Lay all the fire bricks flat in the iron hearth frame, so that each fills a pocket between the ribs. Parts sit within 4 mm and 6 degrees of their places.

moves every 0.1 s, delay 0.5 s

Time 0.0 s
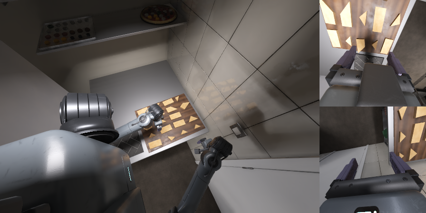C562 R571683265500600500465500594094e519646194 L497692313500600500535500406094e419646270 E569563

hold
R499500499
R498501497 L499501499
R494504490 L497503496
R488508482 L495505493
R480513471 L492508489
R474517462 L489510486
R469520455 L487512484
R467521452 L487513483
R467521451 L487514482
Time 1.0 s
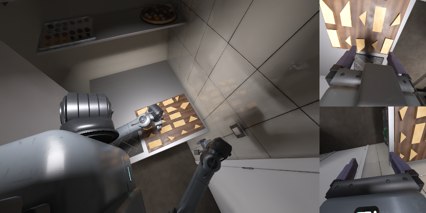C562 R570684264500600500465500594094e517647192 L497692312500600500535500406094e418646269 E569563

R467522451 L487514483
R468521452 L487513483
R469520454 L487512484
R474517461 L489511486
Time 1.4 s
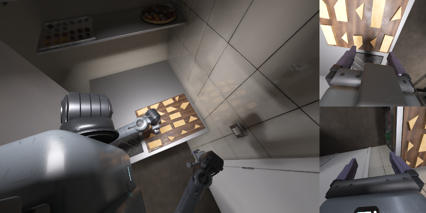C562 R559691248500600500465500594094e506653176 L492696307500600500535500406094e412642266 E569563

R479513469 L492508489
R487508480 L496505493
R493505490 L498503497
R498502497 L499501499
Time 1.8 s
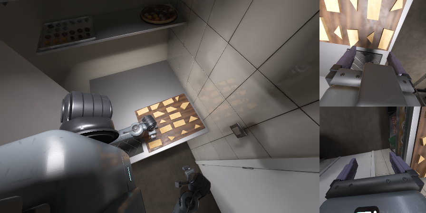C562 R544700227500600500465500594094e490653155 L486702299500600500535500406094e404637264 E569563

hold
hold
R500500500 B500498500
B500490500
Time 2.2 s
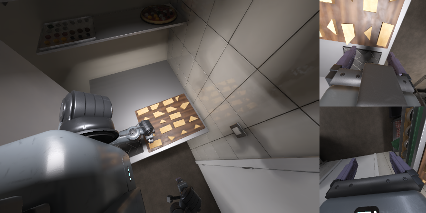C562 R535706213500600500465500594094e478649142 L483706294500600500535500406094e400633263 E569563

B500475500
B500460500
B500451500
B500450500
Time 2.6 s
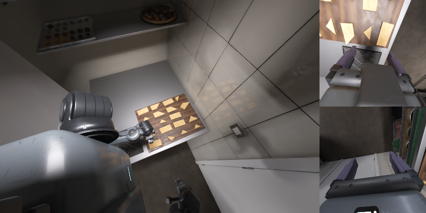C562 R534706212500600500465500594094e478648141 L482706294500600500535500406094e400633263 E569563

B500456500
B500469500
B500486500
B500498502
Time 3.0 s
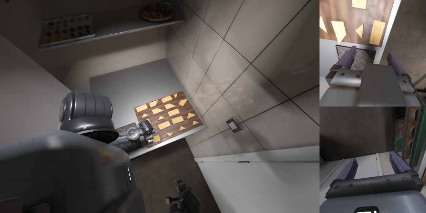C562 R535707209500600500464500593094e478649141 L483707291500600500536500407094e399634262 E569563

B500503506
B500502512
B500500518
B500499524
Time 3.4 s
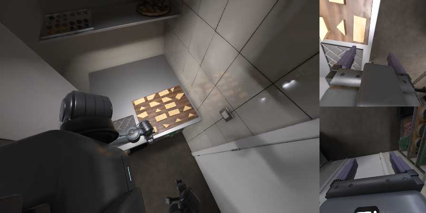C563 R532705211500600500465500594094e476647142 L480705293500600500535500406094e397632264 E569563

B500499529
B500500533
B500500538
R500500500 B500500544
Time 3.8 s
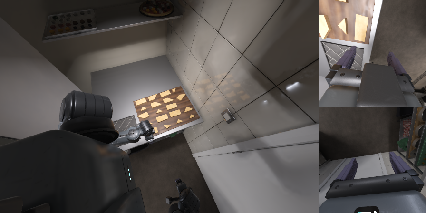C563 R532705213500600500464500593094e476647142 L480705294500600500536500407094e397632263 E569563

B499500549
B499500553
B500500557
B500500561
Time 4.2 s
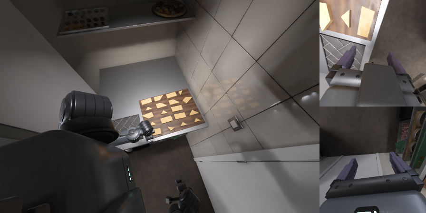C562 R534707217500600500461500592094e479649144 L479707297500600500539500408094e398634264 E569563

B500500565
B500500568
B500500571
B499500574
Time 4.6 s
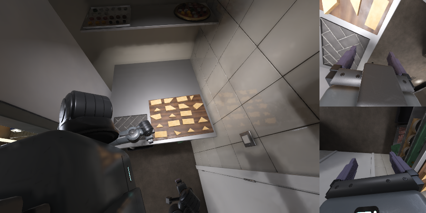C562 R533703212500600500462500593094e477645139 L479703292500600500538500407094e398630260 E569563

B499500577
B500500579
B500500581
B500500582
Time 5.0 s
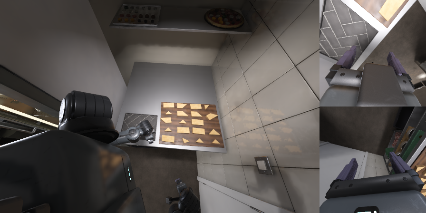C563 R533703211500600500464500593094e478645140 L480703293500600500536500407094e398630260 E569563

B499500583
B499500584
B500500585
B500500585
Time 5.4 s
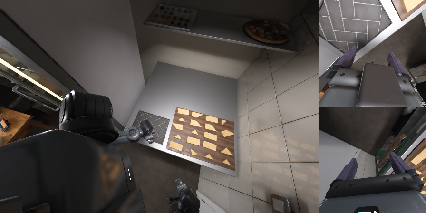C562 R527704211500600500465500594094e471646140 L475704293500600500535500406094e393630261 E569563

B500500585
B499500584
B499500583
B500500581
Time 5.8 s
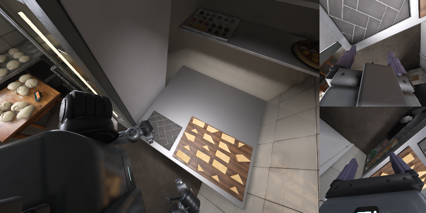C562 R531705211500600500465500594094e475647140 L479705292500600500535500406094e397631261 E569563

B500499580
B500500578
B499500575
B499500572
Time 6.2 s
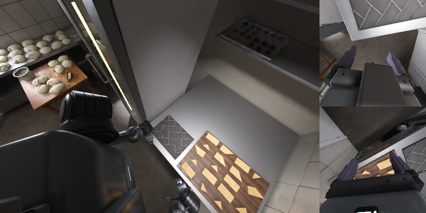C563 R534707210500600500462500592094e478649137 L480707290500600500538500408094e399633258 E569563

B500500570
B500500566
B500500563
B500500559
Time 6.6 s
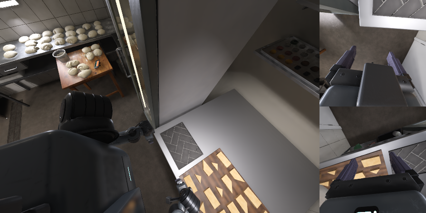C563 R533706214500600500461500592094e478648140 L478706293500600500539500408094e398633261 E569563

B500500555
B499500550
B499500546
B500500541
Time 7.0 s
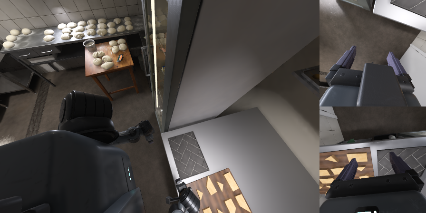C562 R533703217500600500462500593094e477645144 L479703297500600500538500407094e398630265 E569563

B500500536
B500500531
B500500525
B500500520
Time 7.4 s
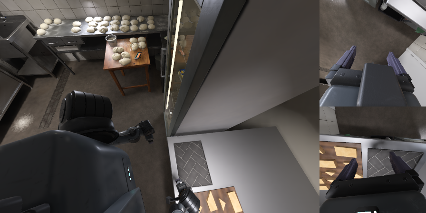C562 R531704210500600500462500593094e476646137 L477704290500600500538500407094e396631258 E569563

B500500515
B500500509
B500500504
hold
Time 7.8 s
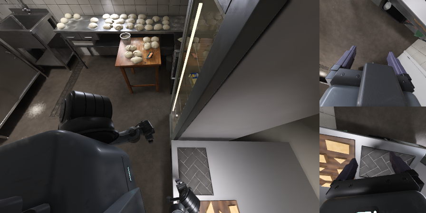C563 R533705211500600500463500593094e478647140 L480705292500600500537500407094e398632260 E569563

hold
E499500
E491500
E473501
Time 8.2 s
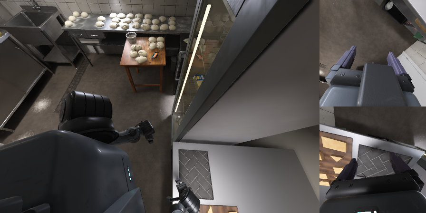C562 R535705210500600500464500593094e479647139 L482705292500600500536500407094e400632260 E569563

E449502
E422503
E397503
E375504
E356505
E341505
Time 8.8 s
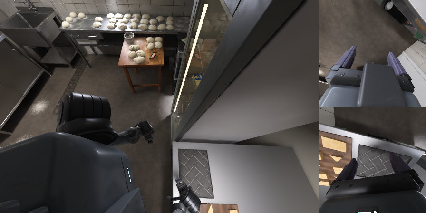C563 R533705213500600500463500593094e478647141 L479705293500600500537500407094e397632260 E568563

E330506
E325506
E324506
E329505
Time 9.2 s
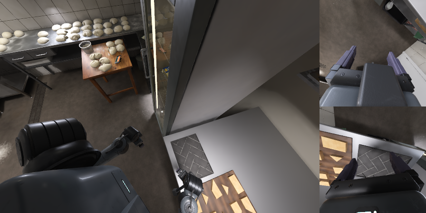C563 R539707224500600500433500574094e512649138 L461707281500600500567500426094e395634223 E544563

E339505
E353505
E372504
E394504
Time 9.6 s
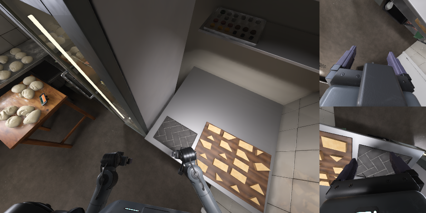C565 R533704257500600500401500514094e568646173 L436704250500600500599500486094e424630163 E503565

E419503
E446502
hold
hold
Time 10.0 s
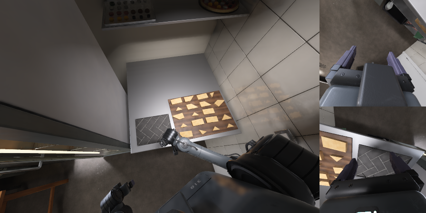C566 R514705273500600500417500444094e596647234 L447705203500600500583500556094e496632130 E461566

hold
hold
hold
hold
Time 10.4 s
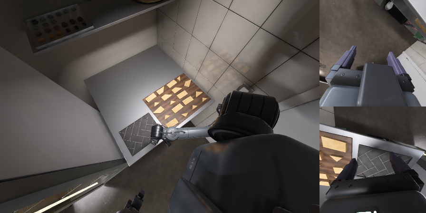C567 R499706276500600500450500413094e589648278 L468706184500600500550500587094e545633140 E438567

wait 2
R496500502501498501500
R490499505503494504500
R483498509505490506500
R477497512507486508500
R470496514508481510500
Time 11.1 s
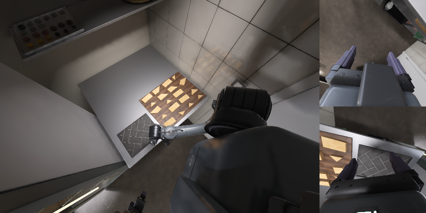C566 R493704277500600500456500410094e583646285 L469704183500600500544500590094e549631144 E436567

R466495516510477511500
R464493517511474512500
R464492519512471513500e484490544
R466493519513468512500e482485550
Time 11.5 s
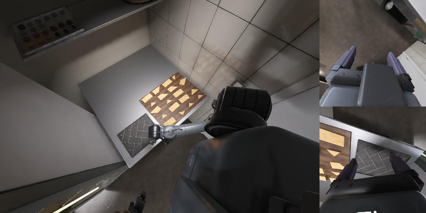C566 R490704278496600503462501408094e581646289 L469704183500600500544500590094e549631144 E436567

R470494521514466509500e481480552
R477495524514465507500e482474551
R486498528513465504500e485467551
R495500535513465500500e487461550
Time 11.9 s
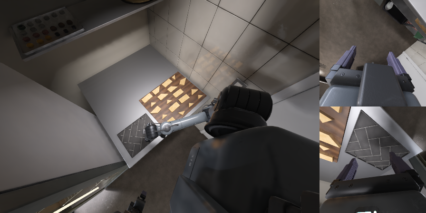C566 R474701286476596514496513401094e574645304 L469704183500600500544500590094e549631144 E436567

R505502543513467496500e490456547
R516502550511471493500e495453543
R526501557510474490500e500450538
R535498563508478487500e504449531
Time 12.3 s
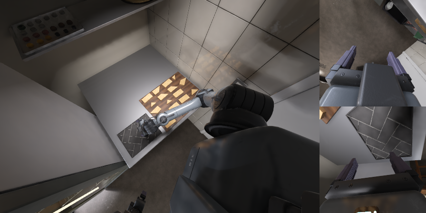C566 R461698295454588515540536416094e566636327 L469704183500600500544500590094e549631144 E436567

R542494565506483485500e509449525
R548490564505487485500e513452519
R552486560503491485500e516455514
R555483554501494485500e518459509
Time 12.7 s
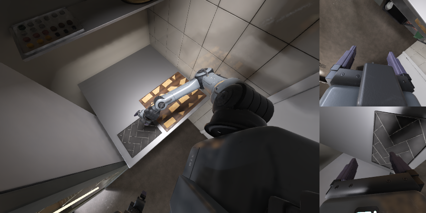C566 R463699313452588508576546453094e562618348 L469704183500600500544500590094e549631144 E436567

R554480546499497486500e520465504
R551480538498500488500e520470501
R546482530497502490500
R539484522497502492500
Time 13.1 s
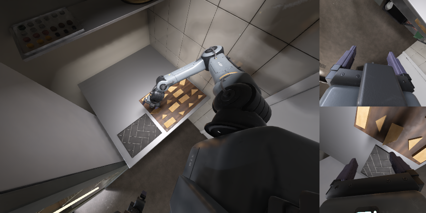C566 R478698338467594506592534479094e566596359 L469704183500600500544500590094e549631144 E436567

R531487515497502494500
R523490510498502495500
R514494505499501497500
R506497502499501499500
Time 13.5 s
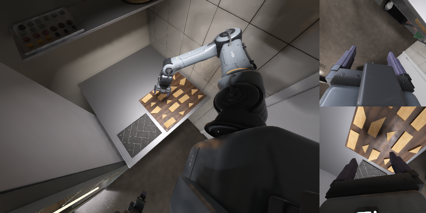C566 R504688362489599505598512486094e575579361 L469704183500600500544500590094e549631144 E436567

hold
R500500500
hold
hold
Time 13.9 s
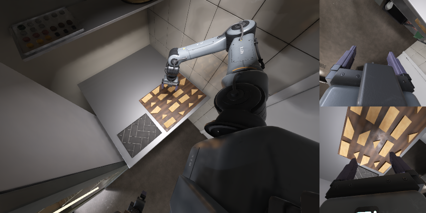C566 R518683369498600501599502483094e581573360 L469704183500600500544500590094e549631144 E436567

R500502500 L500502500
R500507500e499507500 L500507500e500507500
R500514500e499515500 L500514500e500515500
R500520499e499520500 L500520500e500520500
R500525500e498522501 L500524500e501521503
R500524500e498522501 L500524500e501521503
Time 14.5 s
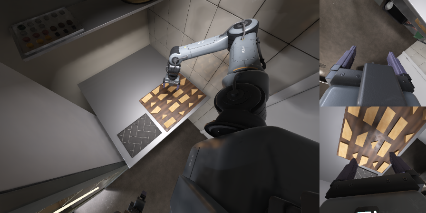C566 R521681370500600500598500482094e582572360 L469704183500600500544500590094e549631144 E436567

R500522500e499522500 L500523500e500521502
R500521500e500521500 L500521500e500520500
R500521500e499520500 L500520500e500520500
R499519500e500520500 L500519499e500520500
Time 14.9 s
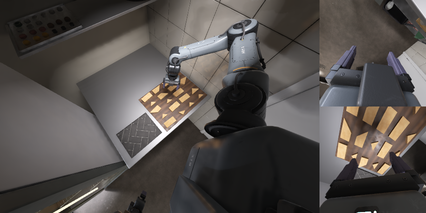C566 R521685370500600500598500482094e582577360 L470708183500600500543500590094e549635145 E436567

R500518500e500520500 L500519500e500520500
R501520500e500520500 L500519500e500520499
R500519501e500520500 L500519500e500520499
R500520500e500520500 L500520500e500520499
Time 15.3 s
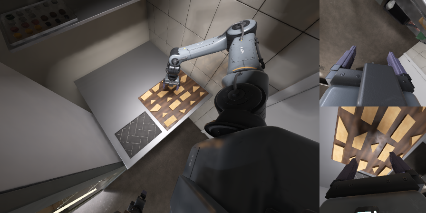C567 R523685369500600500598500482094e583574359 L471707182500600500544500590094e551632145 E436567

R501519500e500520500 L500519500e500520499
R500515500e501519500 L500515500e499520497
R500508500e502512500 L500508500e499513496
hold
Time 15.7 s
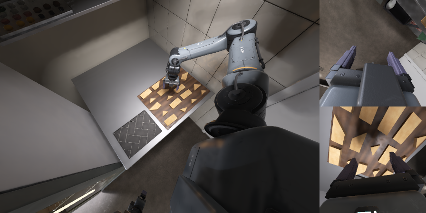C567 R522683369500600500598500482094e583573359 L472706181500600500543500590094e551631144 E436567

hold
hold
hold
R501501498500501500460
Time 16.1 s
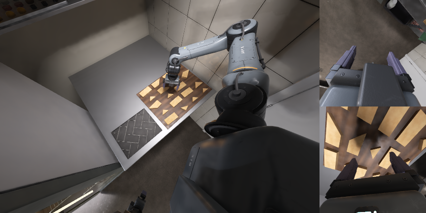C567 R521687372500600500598500482094e582576362 L470709185500600500543500590094e549635147 E436567

R503502496500503500460
R510503489500509500460
R516505481500516500500
R524508473500524500500
